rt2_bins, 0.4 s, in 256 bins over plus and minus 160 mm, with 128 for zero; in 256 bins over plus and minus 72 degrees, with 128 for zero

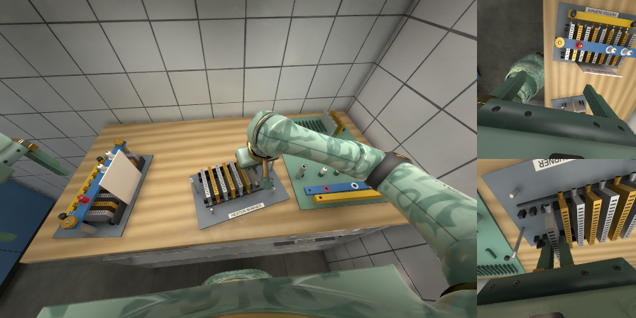R 440 -77 100, 31 7 -95, -23 97 0, 11. L 301 343 248, 1 0 -100, 98 -18 1, 110. Base. Camera 152 -7 516, 61 -6 -79, -10 -100 0

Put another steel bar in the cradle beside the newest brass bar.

0 128 127 121 128 129 129 255 128 128 128 128 128 128 0 128 128 128
